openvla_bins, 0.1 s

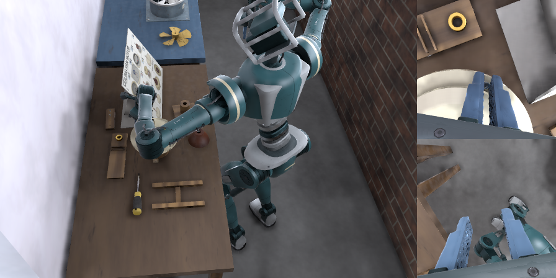R 204 -513 1932, -4 65 76, 100 7 0, 36. L -309 -80 1701, -29 50 82, 49 -66 57, 8. Base. Camera 1371, 3 -64 -76

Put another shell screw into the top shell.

128 128 128 128 128 128 84 128 130 130 128 128 128 0 128 128 128
